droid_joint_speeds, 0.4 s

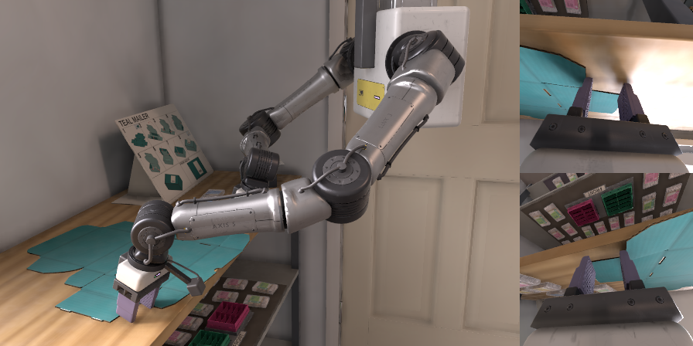R joints 55 7 -90 95 38 -100 120, 430 41 30, 28 -19 -94, 54 84 -1, 41. L joints 47 36 -44 54 63 -66 -29, 659 398 18, 29 -18 -94, 54 84 0, 42. Torso joints 374. Base. Camera 518 1241 483, -11 -96 -26, -99 12 -2

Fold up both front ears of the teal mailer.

[0.08, -0.07, 0.07, -0.02, 0.08, -0.09, -0.02, 0.54, 0.00, 0.00, 0.00, 0.01, 0.00, 0.00, 0.00, 0.53, -0.001, 0.000, 0.000, 0.000]
